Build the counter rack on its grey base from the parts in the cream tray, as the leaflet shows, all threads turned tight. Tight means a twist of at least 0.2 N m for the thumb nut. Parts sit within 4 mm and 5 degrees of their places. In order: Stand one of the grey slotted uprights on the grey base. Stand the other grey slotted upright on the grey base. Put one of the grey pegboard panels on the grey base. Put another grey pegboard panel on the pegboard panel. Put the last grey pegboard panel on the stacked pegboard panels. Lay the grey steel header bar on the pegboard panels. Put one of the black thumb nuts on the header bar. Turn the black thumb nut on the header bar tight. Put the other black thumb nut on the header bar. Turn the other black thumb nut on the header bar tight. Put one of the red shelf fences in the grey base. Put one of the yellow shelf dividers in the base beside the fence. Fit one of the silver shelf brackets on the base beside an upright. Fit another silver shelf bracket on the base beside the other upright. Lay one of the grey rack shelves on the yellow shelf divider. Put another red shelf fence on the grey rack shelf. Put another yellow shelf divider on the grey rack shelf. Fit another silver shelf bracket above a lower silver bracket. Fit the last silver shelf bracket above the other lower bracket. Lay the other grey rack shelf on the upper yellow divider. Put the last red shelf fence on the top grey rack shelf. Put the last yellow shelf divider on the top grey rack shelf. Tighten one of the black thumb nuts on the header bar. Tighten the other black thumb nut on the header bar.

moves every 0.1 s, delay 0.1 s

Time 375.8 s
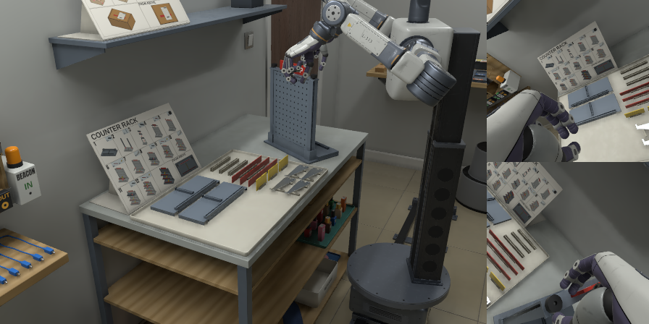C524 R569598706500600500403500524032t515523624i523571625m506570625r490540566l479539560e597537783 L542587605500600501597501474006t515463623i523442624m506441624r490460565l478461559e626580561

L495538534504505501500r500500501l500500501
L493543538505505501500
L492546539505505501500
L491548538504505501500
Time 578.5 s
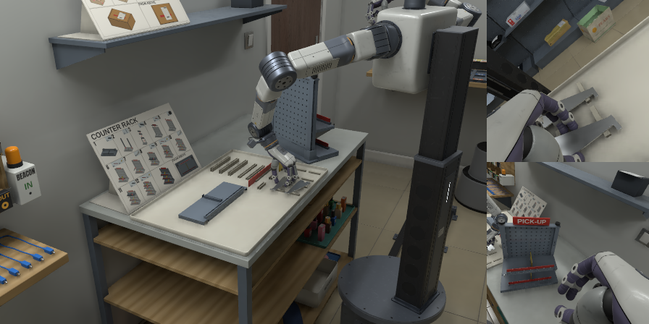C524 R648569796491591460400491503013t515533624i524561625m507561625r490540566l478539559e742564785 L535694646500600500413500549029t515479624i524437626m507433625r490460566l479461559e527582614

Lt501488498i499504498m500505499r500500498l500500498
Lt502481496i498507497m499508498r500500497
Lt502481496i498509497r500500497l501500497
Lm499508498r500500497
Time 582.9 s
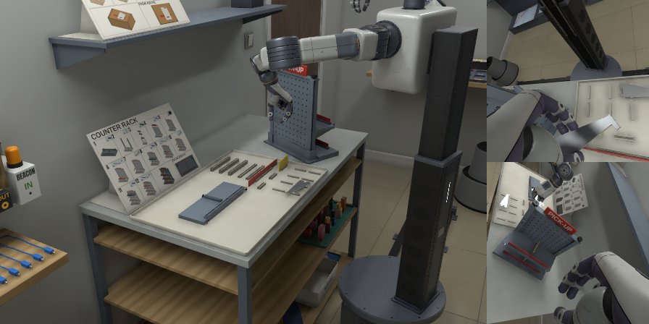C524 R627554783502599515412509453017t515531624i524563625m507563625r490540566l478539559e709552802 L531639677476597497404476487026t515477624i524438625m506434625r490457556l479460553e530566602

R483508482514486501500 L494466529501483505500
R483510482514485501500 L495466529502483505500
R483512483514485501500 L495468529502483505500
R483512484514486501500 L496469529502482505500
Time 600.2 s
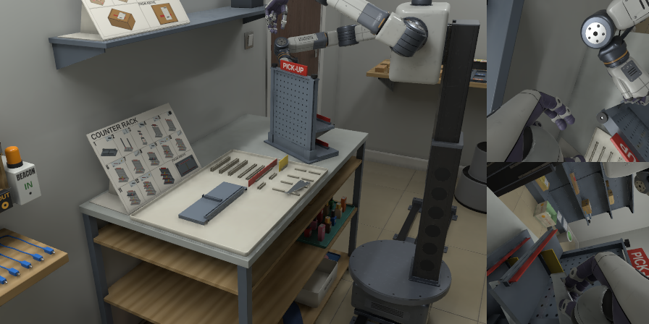C524 R548637772469584456566486427000t513543623i525555626m505554625r490543556l480538554e622587818 L536569761496587451557462427043t515482625i523425625m506425625r490460566l478461559e569526687

R500506499
R500505500
hold
hold
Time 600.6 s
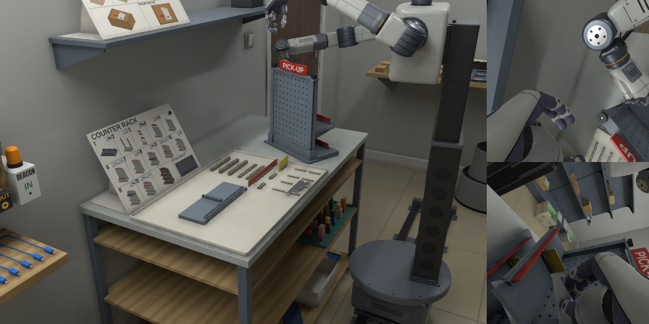C524 R548639772470584456566486427000t513543623i525556626m505554625r490543556l480538554e622588818 L536569761496587451557462427043t515482625i523425625m506425625r490460566l478461559e569526687

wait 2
Rt502522490i498493498m500487493l499500500
Rt501508497i499498499m500495498l499500500
Rt500499500i500501500m500501500l501500500
Rt500497500i500503500m500503500l501500500
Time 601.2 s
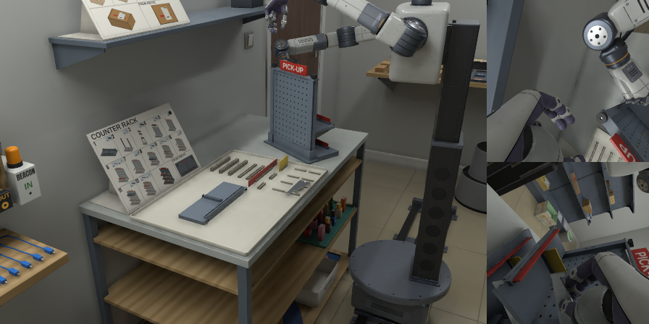C524 R548639772470584456566486427000t513542623i524556626m505555625r490543556l479538554e622588818 L536569761496587451557462427043t515482625i523425625m506425625r490460566l478461559e569526687

Rt500496500i500505500m500505500
Rt501493500i500505499m500506500r500498503l500501503
Ri500503499m501503500r500497504
Rt502496501i499501500r500498506l500500502
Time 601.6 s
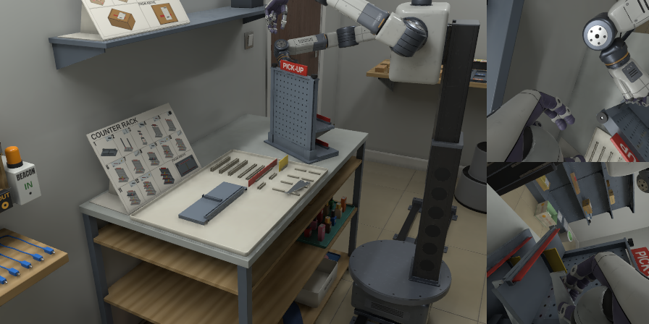C524 R548639772470584456566486427007t513537623i524561626m505560625r490542557l479538555e622588818 L536569761496587451557462427043t515482625i523425625m506425625r490460566l478461559e569526687

Ri499499500l500500502
Rt501499501
Rr500500502
Rr500500502l500501501
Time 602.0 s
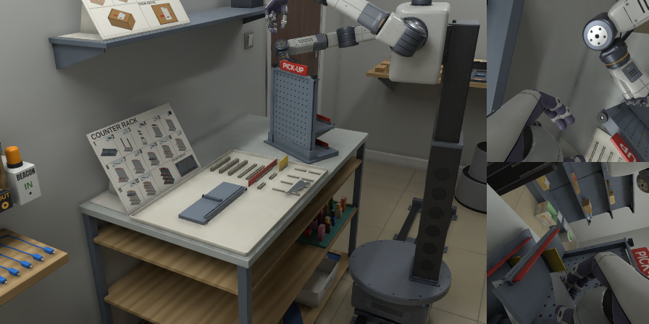C524 R548639772470585456566486427013t515533625i523561625m506561625r490540564l479538558e622588818 L536569761496587451557462427043t515482625i523425625m506425625r490460566l478461559e569526687

Rr500500502
Rr500500502l500501501
R501499500 Lt500496500i500501500m500501500
R501497501 Lt501491498i500504499m500504499r500500498l501499499
R502493504 Lt500496500i500502500m500502500r499500500l501500500
R504488507 Lt500501500r500500501
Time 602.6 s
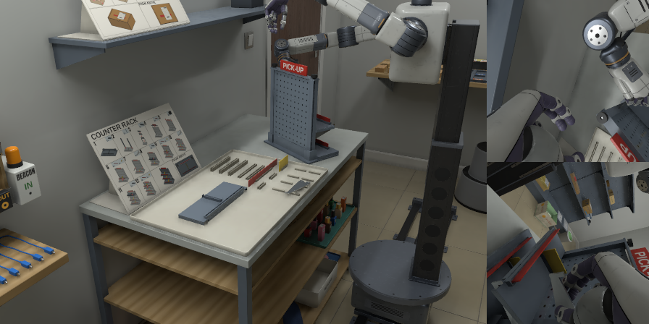C524 R548639772470585456566486427013t515533625i523561625m506561625r490540566l478539560e622588818 L536569761496587451557462427035t515477624i523427625m506427625r490459565l479461559e569526687

R506484509 L499500498m500499501l500500501
R507482509 L498501494500501499500i500499500
R505484508 L495503486499504496500
R503489506e504492506 L491506477498506493500t500501500
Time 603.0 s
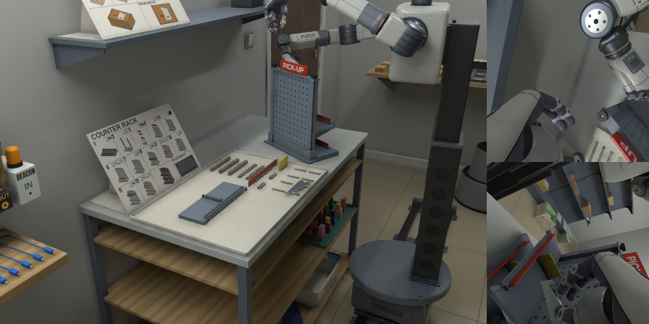C524 R551633775469584456566486427013t515533625i523561625m506561625r490540566l478539560e625586821 L535570760497587451556461427038t515479624i523426625m506426626r490460566l479461560e569526686

R502494503 L486508466498509491500
L482511457498512488500
L482514452498514486500
L483516451498514486500e487516466
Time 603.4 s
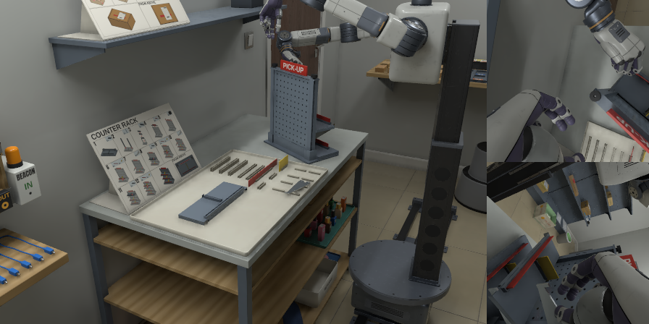C524 R552630776469584456566486427013t515533625i523561625m506561625r490540566l478539560e626584823 L529574743502586448537451421039t515480624i523426625m506426626r490460566l479461560e562532673

L485517452498515486500e489516468
L486518455498515486500e491517472
L488519457499515486500e491519475
L489521458500515487500e493520475
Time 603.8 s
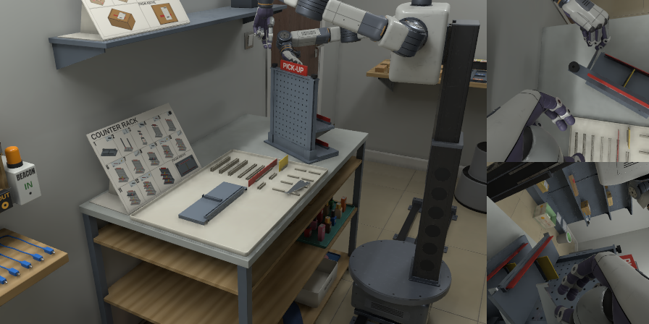C524 R552630776469584456566486427013t515533625i523561625m506561625r490540566l478539560e626584823 L524580727507584446513445417039t515480624i523426625m506426626r490460566l479461560e559537663

L491522459501515487500e494520476
L493524461502516487500e495520478
R500499500 L494525463503516487500
L496526464503516487500
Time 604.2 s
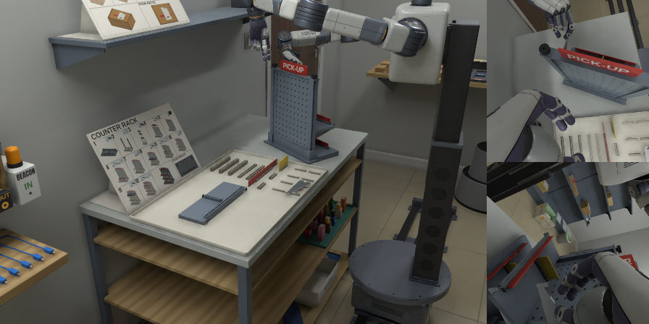C524 R551630776470584456566486427013t515533625i523561625m506561625r490540566l478539560e626584823 L521589711510583445486447417039t515480624i523426625m506426626r490460566l479461560e556545653

L498527466503516487500
L499528467504516488500
L500529469505516489500
L502530470506516489500
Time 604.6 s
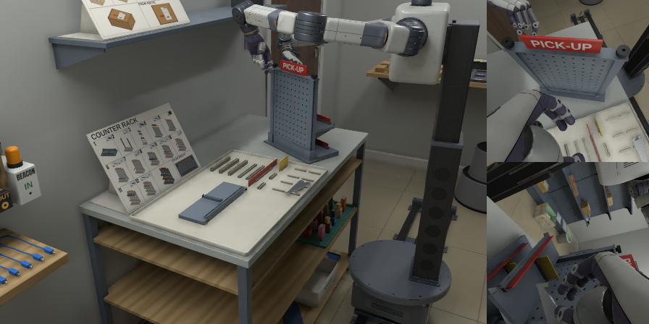C524 R551630777470584456566486427013t515533625i523561625m506561625r490540566l478539560e626584823 L520600698513584447459456420039t515480624i523426625m506426626r490460566l479461560e555553646

L504531471506516489500e500518487
L505532471507516489500e502517485
L505532473507516490500
L506533474508517491500
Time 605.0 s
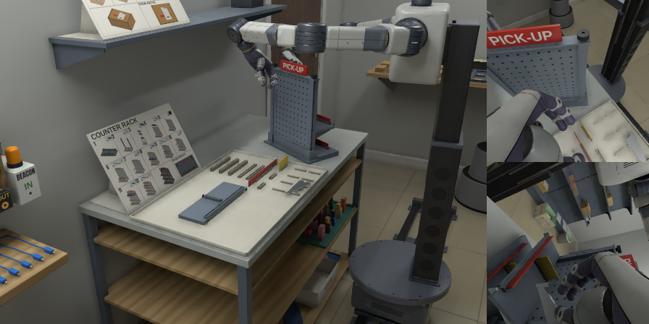C524 R552630777470584456566486427013t515533625i523561625m506561625r490540566l478539560e626584823 L522612686514586452437470428039t515480624i523426625m506426626r490460566l479461560e555561640

L508533475508517491500
L509534475509516492500
L510535475509516492500
L510535476509517493500e505515488
